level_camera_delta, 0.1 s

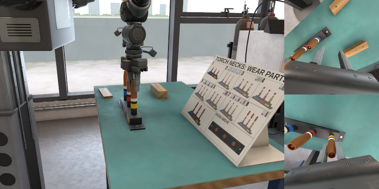R -30 264 893, 0 100 0, 65 0 -76, 25. L -41 202 1140, 0 100 0, 55 0 83, 46. Base. Camera 414, 0 31 95, 100 -1 0

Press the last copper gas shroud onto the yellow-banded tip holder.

R500509500500500500489 B500500500
